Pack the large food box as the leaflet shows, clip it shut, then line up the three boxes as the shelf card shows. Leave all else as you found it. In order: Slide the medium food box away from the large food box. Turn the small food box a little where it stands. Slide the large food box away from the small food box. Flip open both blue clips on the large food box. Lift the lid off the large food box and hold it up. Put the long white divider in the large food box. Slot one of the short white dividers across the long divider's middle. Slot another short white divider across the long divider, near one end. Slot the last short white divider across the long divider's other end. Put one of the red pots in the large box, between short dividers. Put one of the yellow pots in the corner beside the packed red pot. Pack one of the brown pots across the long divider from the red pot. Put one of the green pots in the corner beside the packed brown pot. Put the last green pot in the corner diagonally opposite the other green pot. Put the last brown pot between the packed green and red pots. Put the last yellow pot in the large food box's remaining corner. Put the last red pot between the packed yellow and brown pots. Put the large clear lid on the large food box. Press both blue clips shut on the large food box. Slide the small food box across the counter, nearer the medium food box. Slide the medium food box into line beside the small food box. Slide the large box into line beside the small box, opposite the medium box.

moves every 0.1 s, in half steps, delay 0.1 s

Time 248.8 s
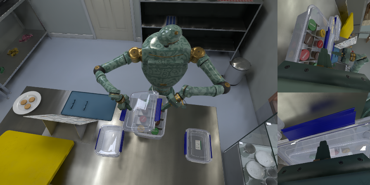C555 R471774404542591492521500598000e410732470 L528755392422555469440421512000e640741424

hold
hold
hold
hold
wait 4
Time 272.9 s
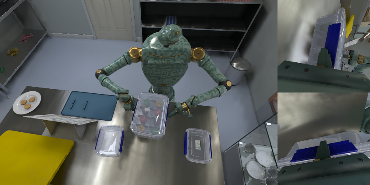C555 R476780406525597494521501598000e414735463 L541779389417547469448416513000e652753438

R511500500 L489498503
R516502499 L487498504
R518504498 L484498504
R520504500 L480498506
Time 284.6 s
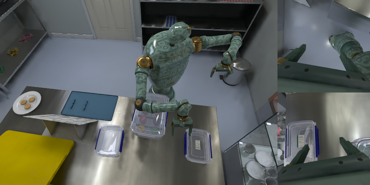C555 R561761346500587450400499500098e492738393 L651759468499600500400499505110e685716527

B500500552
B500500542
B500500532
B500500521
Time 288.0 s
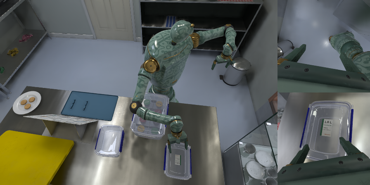C555 R549779325510583445402500482098e482743391 L657759488499600500401499487110e679716556

R418520458500502500500
R419520459500502500500
R418520461500502500500
R416520459500502500500
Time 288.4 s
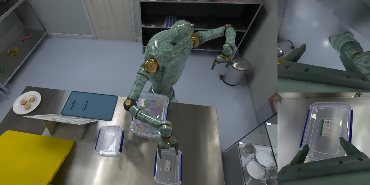C555 R533779317511581443402500482098e472740394 L657759488499600500401499487110e679716556

R416520459
R421520464500502500500
R426520466
R433520471
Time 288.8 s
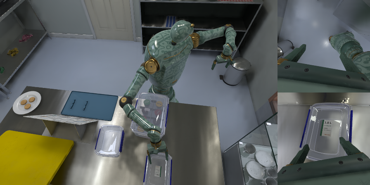C555 R516779309511580441402500482098e465737397 L657759488499600500401499487110e679716556

R440520472
R446520475503500500500
R448520476
R446520478503502500500
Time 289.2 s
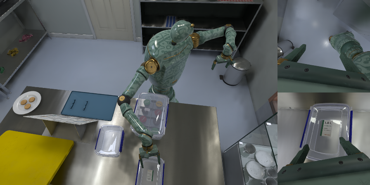C555 R504779303511579440402500481098e462735399 L657759488499600500401499487110e679716555

R450520479
R469520486503502500500
R486520494
hold
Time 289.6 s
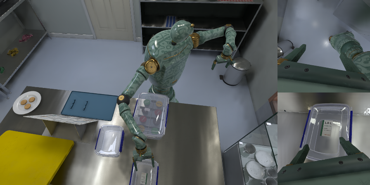C555 R495779300511579440402500482098e462734399 L657759488499600500401499487110e679716555

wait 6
R494520497
R494518494
R494518492
R494518489
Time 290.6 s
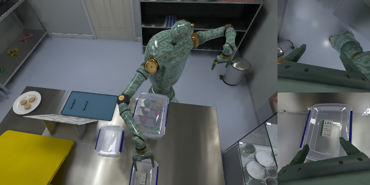C555 R495779299511579440402500482098e462734399 L657759488499600500401499487110e679716555

R496518487
R497518489
R499518487
R499518487
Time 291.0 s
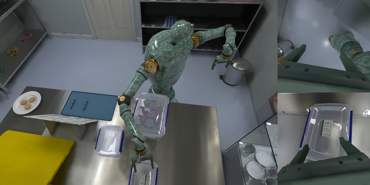C555 R494779298511579440402500482098e463735398 L657759488499600500401499487110e679716555

R499518487
R499518487
R499518487
R499518487
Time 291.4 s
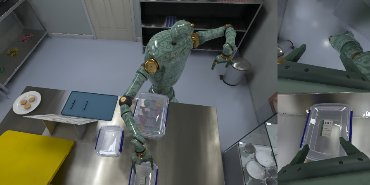C555 R494779295511579440402500482098e466736397 L657759488499600500401499487110e679716555

R497518486
R499504496500500500500
hold
hold
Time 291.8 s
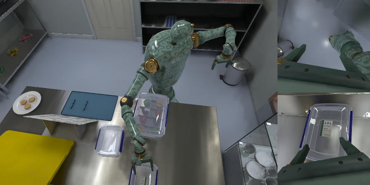C555 R494779294510579440402499482098e467736396 L657759488499600500401499487110e679716556

R500504500
hold
hold
hold
hold
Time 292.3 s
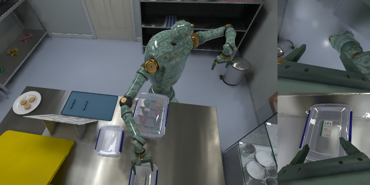C555 R493779294510579440402499482098e466736396 L657759487499600500401499487110e679716555

hold
R501470510
R502434521
R495410537501502499500
R486410551501506499500
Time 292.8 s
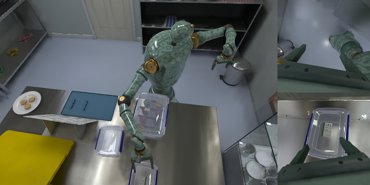C555 R494770297510579440402499483098e464734397 L657759487499600500401499487110e679716555

R459436564504512499500
R432464574506520500500
R416480582507524499500
R410490588507526499500
